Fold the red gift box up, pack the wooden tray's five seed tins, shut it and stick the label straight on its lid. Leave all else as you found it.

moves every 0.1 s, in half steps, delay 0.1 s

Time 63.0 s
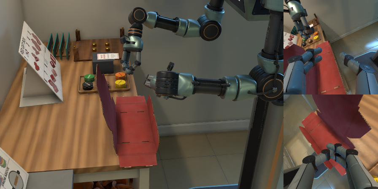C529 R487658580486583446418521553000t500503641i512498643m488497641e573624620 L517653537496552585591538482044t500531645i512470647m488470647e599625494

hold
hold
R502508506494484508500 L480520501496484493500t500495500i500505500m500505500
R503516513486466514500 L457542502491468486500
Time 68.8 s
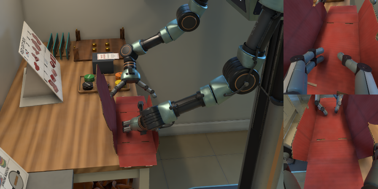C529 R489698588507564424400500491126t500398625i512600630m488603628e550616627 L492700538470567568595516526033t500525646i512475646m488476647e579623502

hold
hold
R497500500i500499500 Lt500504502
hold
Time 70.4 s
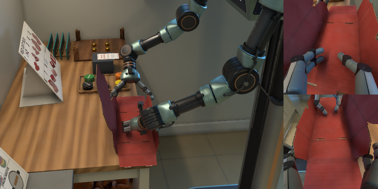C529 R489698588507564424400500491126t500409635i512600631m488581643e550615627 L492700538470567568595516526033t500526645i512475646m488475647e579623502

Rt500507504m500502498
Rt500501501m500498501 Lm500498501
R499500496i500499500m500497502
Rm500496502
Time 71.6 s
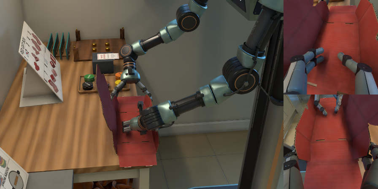C529 R489698587507564424400500491126t500416640i512591636m488578643e550616627 L492700538470567568595516526033t500526645i512475646m488475647e579623501

Rt500504502i500496501m500495502
R499502496t500504502i500496501 Lt500507502
Rt500506503i500496503m500494503 Lm500497501
Lt500501501i500501500m500501500
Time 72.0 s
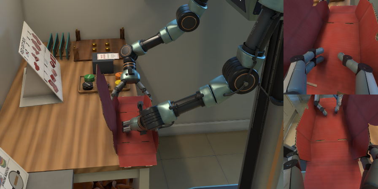C529 R489698587507564424400500490126t500419642i512587637m488575645e550616627 L492700538470567568595516527034t500526645i512475646m488474646e579623502

Ri500498502 Lt500496499i500504499m500505499
Rt500503502i500498502 Lt500492498i500506498m500507498
Ri500498501m500497501 Lt500493499i500505499m500507499
Rt500503502i500497502m500497502
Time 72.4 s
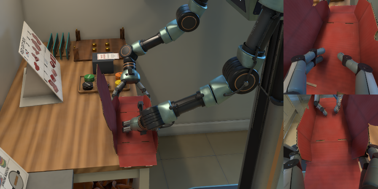C529 R489698587507564424400500490126t500423644i512585640m488572647e550616627 L492700538470567568595516526030t500524644i512479645m488474646e579623502

Rt500504502i500497502m500496502
Ri500497502 Lt500501501i500498501m500503501
Rt500504501m500496501 Lt500502501i500497501m500502501
Rt500504502i500496502m500495502 Lt500504501i500497501m500501501
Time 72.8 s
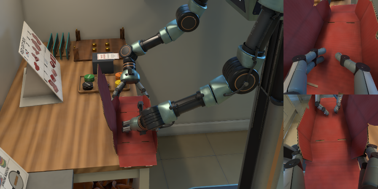C529 R489698587507564424400500491126t500426646i512582642m488570648e550616627 L491700538468567567595518526024t500519644i512480646m488476645e579623502

Rt500504502m500495502 Li500497500
Rt500504501i500496502m500494502 Lt500505501i500498500
Rt500505501i500496502m500494502 Lm500500501
Rt500504501i500496502m500493502
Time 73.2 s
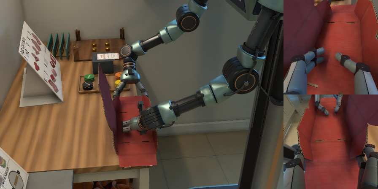C529 R489698587507564424400500491125t500431648i512579643m488566649e550616627 L491700538468567567595518527026t500520644i512477646m488477645e579623502

Rt500505501i500495502m500492502 Li500499500
Rt500506501i500495502m500492501 Lt500505502m500499501
Rt500508500i500493502m500490500
Rt500509500i500493503m500491500
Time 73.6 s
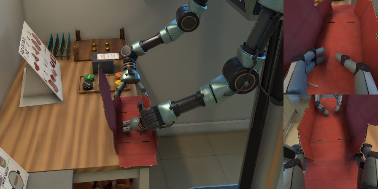C529 R489698587507564424400500491115t500435648i512573646m488560651e550616627 L491700538468567567595518527026t500520644i512476646m488476645e579623502

Rt500510500i500492503m500491500
Rt500511500i500491504m500492500
Rt500510500i500490504m500492500
Rt500510499i500488503m500493499
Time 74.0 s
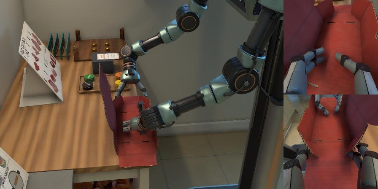C529 R489698587507564424400500491097t500445648i512566649m488551650e550616627 L491700538468567567595518527026t500520644i512476646m488476645e579623502

Rt500509499i500488502m500494499
Rt500509499i500488501m500497498
Rt500506499i500491500m500500498
Rt500502499i500496499m500503499
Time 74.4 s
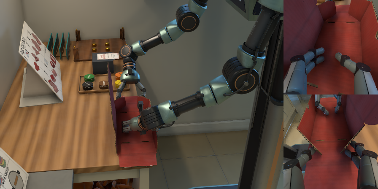C529 R489698587507564424400500491079t500454647i512556651m488544649e550616627 L491700538468567567595518527026t500520644i512476646m488476645e579623502

Rt500498499i500501498m500504499
Rt500499499i500500498m500502499
Rt500501499i500498498m500499499
Rt500503500
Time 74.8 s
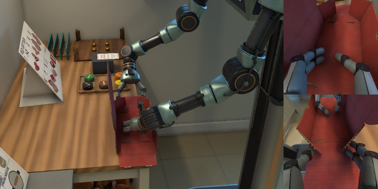C529 R489698587507564424400500491082t500453646i512556648m488547647e550616627 L491700538468567567595518527026t500520644i512476646m488476645e579623502

Ri500496500m500497500
Rt500504500i500496500
hold
R503498497m500498500
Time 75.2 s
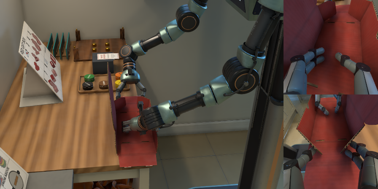C529 R489698587507564424400500491078t500455645i512555647m488544647e550616627 L491700538468567567595518527026t500520644i512476646m488476645e579623502

Rt500503500i500496501
Rt500503500m500498500
R500498497t500505500i500493500m500497500
hold
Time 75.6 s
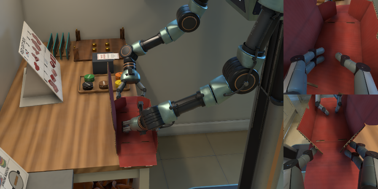C529 R489698586507564424400500491075t500457645i512554648m488543647e551616627 L491700538468567567595518527026t500520644i512476646m488476645e579623502

Rm500497500
Rt500505499i500494500m500496499
Rt500505499i500494500m500496499
Rt500505499i500494500m500496499
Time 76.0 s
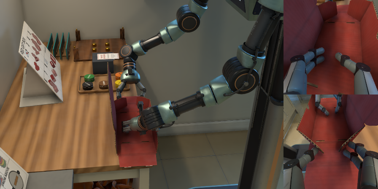C529 R489698586507564424400500491066t500461645i512550647m488539647e551616627 L491700538468567567595518527026t500520644i512476646m488476645e579623502

Rt500505500i500493500m500496500
Rt500505500
Rt500505500i500494500m500497500
Rt500505500i500494500m500496500
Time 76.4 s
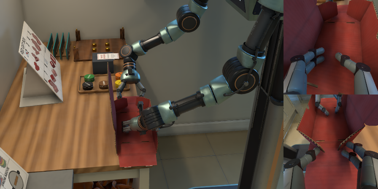C529 R489698586507564424400500491058t500465645i512546647m488535646e551616627 L491700538468567567595518527026t500520644i512476646m488476645e579623502

Rt500505500i500494500
Rt500505500i500494500m500496500
Rt500505499i500494499
Rt500505499i500494499m500496499
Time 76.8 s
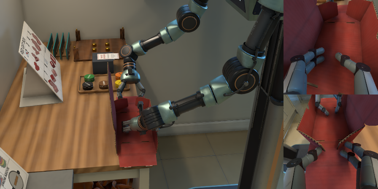C529 R489698586507564424400500491050t500470645i512542647m488531646e551616627 L491700538468567567595518527026t500520644i512476646m488476645e579623502

Ri500494499m500496499
Rt500504500
Ri500495500m500497500
Rt500503500
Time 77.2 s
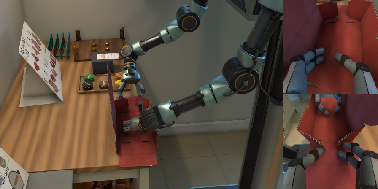C529 R489698586507564424400500491042t500474644i512538646m488527645e551616627 L491700538468567567595518527026t500520644i512476646m488476645e579623502

Rt500503500i500495500m500497501
Rt500504500
Ri500495500m500497500
Rt500504499m500497499
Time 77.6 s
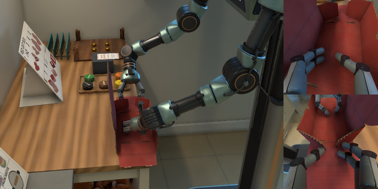C529 R489698586507564424400500491036t500476645i512535646m488524646e551616627 L491700538468567567595518527026t500520644i512476646m488476645e579623502

Rt500504499i500495499m500497499
Rm500497500
hold
Rt500503500i500496500m500498500
Rt500504500i500495500m500497500
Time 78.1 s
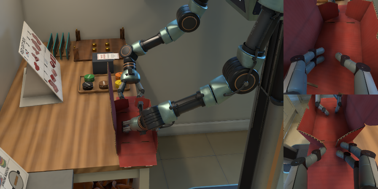C529 R489698586507564424400500491029t500479644i512532646m488520646e551616627 L491700538468567567595518527026t500520644i512476646m488476645e579623502

R500500487t500504499i500495500m500497499
R501500476i500494500
R501498470t500500499i500497500m500499500
R503498469t500497501i500500501m500502501
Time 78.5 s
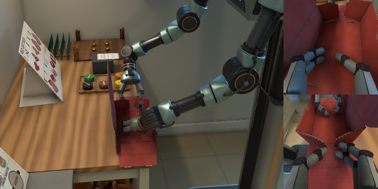C529 R489698584507564424400500491021t500483643i512527646m488517645e551616626 L491700538468567567595518527026t500520644i512476646m488476645e579623502

R504500471t500496501m500503501
R503500469i500502500
R504500468t500498501
R504500468t500498501
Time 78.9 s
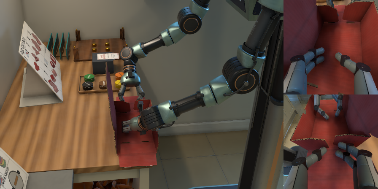C529 R489698578507564424400500491025t500481644i512526646m488519646e552617622 L491700538468567567595518527026t500520644i512476646m488476645e579623502

R505500469m500501500
R504498468
R503498479t500499500
hold
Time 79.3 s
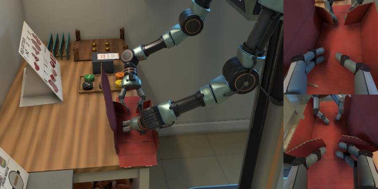C529 R490698572507564424400500491027t500480645i512527646m488520646e553618619 L491700538468567567595518527026t500520644i512476646m488476645e579623502

hold
R500500494
R501500489t500493501i500506501m500507501
R501500483t500481502i500515501m500518501
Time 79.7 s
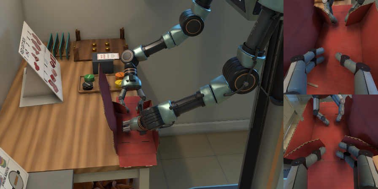C529 R490698571507564424400500491027t500479644i512527646m488521646e554618618 L491700538468567567595518527026t500520644i512476646m488476645e579623502

R501498483t500474501i500520501m500525501
R502500487t500477500i500517500m500521500
R502500490t500482498i500514499m500512499
Rt500488498i500510499
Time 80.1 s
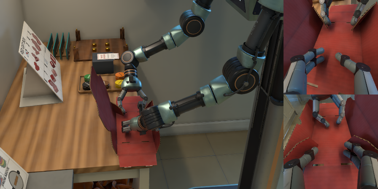C529 R491698568507564424400500491070t500456646i512544647m488543647e554618617 L491700538468567568595518527026t500520644i512476646m488476645e579623502

Rt500492499
hold
Rt500498500
Rt500500501i500501500
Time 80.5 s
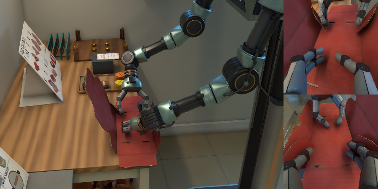C529 R491698567507564424400500491087t500446645i512552646m488548646e554618616 L491700538468567568595518527026t500520644i512476646m488476645e579623502

Rt500502501m500499500
Rt500509501i500496501m500496501
Rt500514500i500491500m500492500
Rt500517499i500487500m500489500
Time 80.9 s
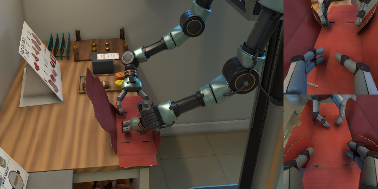C529 R491698567507564424400500490083t500449646i512551646m488547647e554618616 L491700538468567568595518527026t500520644i512476646m488476645e579623502

Rt500511499i500491500m500493499
Rt500502500i500497500m500499500
Rt500495500i500502500m500504500
Rt500493500i500504500m500506500
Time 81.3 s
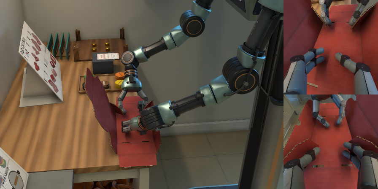C529 R491698567507564424400500491058t500464645i512540646m488538646e554618616 L491700538468567568595518527026t500520644i512476646m488476645e579623502

Rt500493500i500505500m500505500
R499498508499500498500t500494500i500505500m500504500
R497498521497500500500m500503500
R495498538496500501500t500496500i500503500m500503500
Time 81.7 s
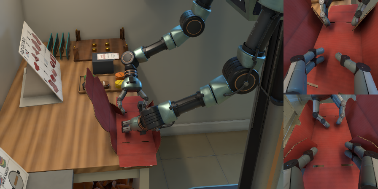C529 R491698568507564423400500491069t500457645i512543646m488544646e554618617 L491700538468567568595518527026t500520644i512476646m488476645e579623502

R496498548494500500500t500497501
R495496554493500498500i500502500
R494492555493500498500t500498500
R495480565t500499500m500501500
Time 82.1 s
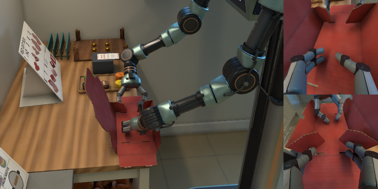C529 R490697577507561421400500491076t500453646i512545646m488546646e551616622 L491700538468567567595518527026t500520644i512476646m488476645e579623502

R496468569497500500500t500498500i500502500m500502500
R499476545
hold
hold
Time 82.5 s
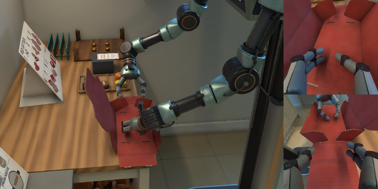C529 R489692590508559419400500491079t500451646i512547646m488548646e551616630 L491700538468567567595518527026t500520644i512476646m488476645e579623502

hold
hold
R498518491511500501500t500496500i500504500m500504500
R498532486523500502500t500488500i500512500m500512500
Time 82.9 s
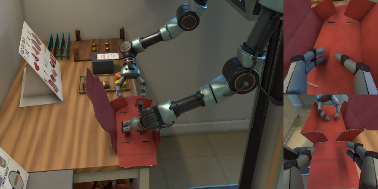C529 R489692590508559419400500491080t500451646i512548646m488548646e551615630 L491700538468567568595518527026t500520644i512476646m488476645e579623502

R497524487517500501500t500481500i500519500m500519500
Rt500477499i500520500m500520500
Rt500476494i500526493m500526493
Rt500477489i500527487m500527487
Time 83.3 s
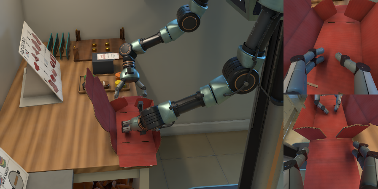C529 R488697588507567426400500491118t500431646i512566647m488567647e551616627 L491700538468567568595518527026t500520644i512476646m488476645e579623502

Rt500474482i500529483m500529483
Rt500481485m500520487
hold
hold
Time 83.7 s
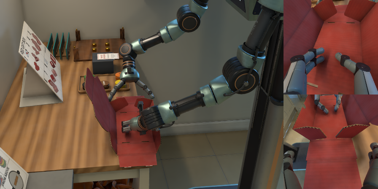C529 R488697588507567426400500491126t500402630i512599631m488599631e551616627 L491700538468567567595518527026t500520644i512476646m488476645e579623502

hold
R503500479
R505502459
R506504451
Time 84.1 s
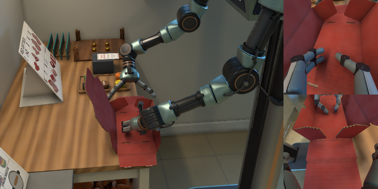C529 R488697587507567426400500491126t500398626i512602629m488602629e551616627 L491700538468567567595518527026t500520644i512476646m488476645e579623502

R504504452501500502500
R503504453
R504504458
R502500472
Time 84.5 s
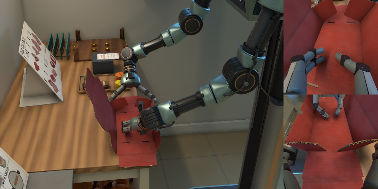C529 R489698577507567426400500490126t500398626i512602629m488602629e553618621 L491700538468567568595518527026t500520644i512476646m488476645e579623502

hold
hold
Ri500498502
Rt500504503m500495503
